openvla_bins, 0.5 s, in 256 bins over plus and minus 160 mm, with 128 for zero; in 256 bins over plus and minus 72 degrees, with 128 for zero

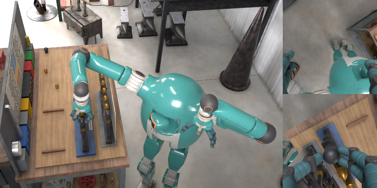R -299 133 1619, -11 66 75, -97 -25 7, 25, tips 0 -20 143, 12 22 146, -12 21 146. L 255 194 1435, -6 68 73, -89 -37 27, 126, tips 0 75 145, 12 -74 147, -12 -74 147. Base. Camera 2446, 6 -68 -73

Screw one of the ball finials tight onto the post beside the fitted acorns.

127 126 130 135 57 51 45 128 128 128 128 128 128 128 128 128 128 128 128 128 128 128 255 128 128 128 128 128 128 128 128 128 128 128 128
